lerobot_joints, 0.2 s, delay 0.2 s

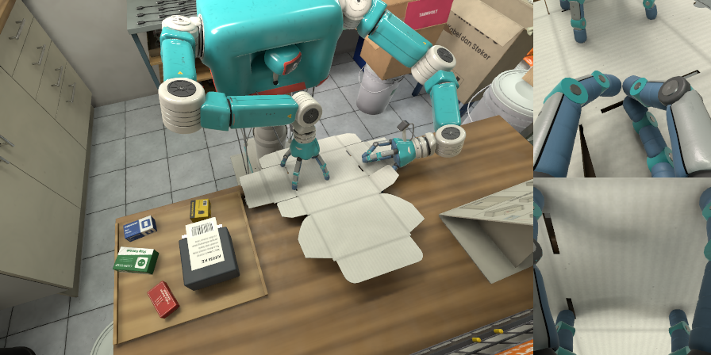R joints 97 29 -87 101 80 -76 48, 445 -19 818, 23 0 -97, 68 72 16, 126, tips 0 -73 123, 73 0 123, 0 72 124, -73 0 123. L joints 55 52 -50 75 140 -76 27, 484 163 846, -26 -89 -36, -91 10 41, 97, tips 0 10 123, 11 0 123, 0 -101 104, -11 0 123. Torso joints 334. Base. Camera 840 -234 1488, -51 12 -85, 29 96 -4
{"right_j1.pos": 96.7, "right_j2.pos": 29.1, "right_j3.pos": -86.9, "right_j4.pos": 100.6, "right_j5.pos": 79.8, "right_j6.pos": -76.3, "right_j7.pos": 47.7, "right_grip.pos": 100, "right_thumb_x.pos": 0.0, "right_thumb_y.pos": -73.2, "right_thumb_z.pos": 123.0, "right_index_x.pos": 72.7, "right_index_y.pos": 0.0, "right_index_z.pos": 123.0, "right_middle_x.pos": 0.0, "right_middle_y.pos": 72.2, "right_middle_z.pos": 123.6, "right_ring_x.pos": -73.1, "right_ring_y.pos": 0.0, "right_ring_z.pos": 123.5, "left_j1.pos": 54.8, "left_j2.pos": 51.5, "left_j3.pos": -50.2, "left_j4.pos": 75.4, "left_j5.pos": 139.7, "left_j6.pos": -76.3, "left_j7.pos": 27.4, "left_grip.pos": 77, "left_thumb_x.pos": 0.0, "left_thumb_y.pos": 10.2, "left_thumb_z.pos": 123.0, "left_index_x.pos": 10.5, "left_index_y.pos": 0.0, "left_index_z.pos": 123.3, "left_middle_x.pos": 0.0, "left_middle_y.pos": -100.6, "left_middle_z.pos": 104.2, "left_ring_x.pos": -10.6, "left_ring_y.pos": 0.0, "left_ring_z.pos": 123.3, "t1.pos": 333.9, "forward.pos": 0.0, "left.pos": 0.0, "turn_left.pos": 0.0}

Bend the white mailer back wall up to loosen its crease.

{"right_j1.pos": 95.3, "right_j2.pos": 28.6, "right_j3.pos": -86.2, "right_j4.pos": 96.9, "right_j5.pos": 83.5, "right_j6.pos": -76.4, "right_j7.pos": 43.5, "right_grip.pos": 100, "right_thumb_x.pos": 0.0, "right_thumb_y.pos": -69.2, "right_thumb_z.pos": 124.7, "right_index_x.pos": 69.0, "right_index_y.pos": 0.0, "right_index_z.pos": 125.1, "right_middle_x.pos": 0.0, "right_middle_y.pos": 72.2, "right_middle_z.pos": 122.6, "right_ring_x.pos": -71.9, "right_ring_y.pos": 0.0, "right_ring_z.pos": 122.9, "left_j1.pos": 60.0, "left_j2.pos": 48.1, "left_j3.pos": -52.8, "left_j4.pos": 71.2, "left_j5.pos": 139.4, "left_j6.pos": -83.2, "left_j7.pos": 24.2, "left_grip.pos": 77, "left_thumb_x.pos": 0.0, "left_thumb_y.pos": 10.3, "left_thumb_z.pos": 123.0, "left_index_x.pos": 10.3, "left_index_y.pos": 0.0, "left_index_z.pos": 123.2, "left_middle_x.pos": 0.0, "left_middle_y.pos": -100.3, "left_middle_z.pos": 104.5, "left_ring_x.pos": -10.3, "left_ring_y.pos": 0.0, "left_ring_z.pos": 123.2, "t1.pos": 333.3, "forward.pos": -0.1, "left.pos": 0.0, "turn_left.pos": 0.0}
